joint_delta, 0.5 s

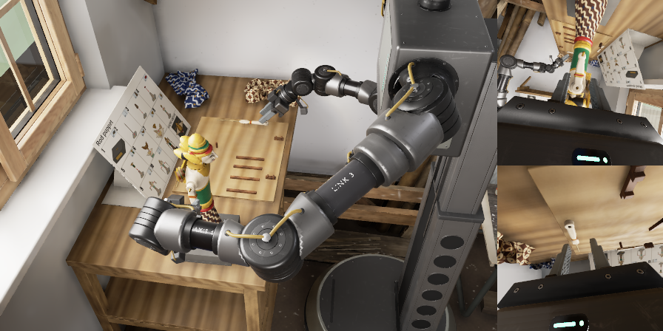R joints -4 5 28 94 -36 -46 6, 489 -396 799, 67 3 -75, -8 100 -3, 37. L joints 61 46 -62 68 -69 36 20, 570 265 1038, 1 -86 -52, 100 1 0, 37. Torso joints 872. Base. Camera 242 1037 1941, 15 -71 -69, -98 -17 -5

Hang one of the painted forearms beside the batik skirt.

R490497518502508502535500 L500500500499500500500500
